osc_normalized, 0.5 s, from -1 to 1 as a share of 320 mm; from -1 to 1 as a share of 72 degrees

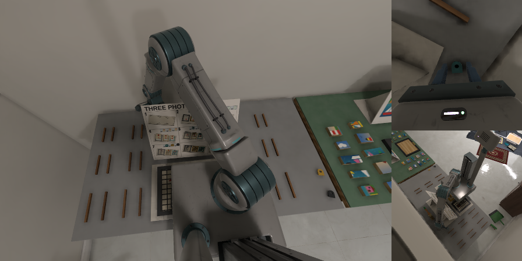R 502 303 16, -4 7 -100, 85 53 0, 46. Base. Head -6 62. Camera -13 144 798, 47 -5 -88, -10 -99 0

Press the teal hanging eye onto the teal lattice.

[-0.002, 0.000, -0.027, 0.000, 0.000, 0.000, 0.17, 0.000, 0.000, 0.000, 0.000, 0.000]
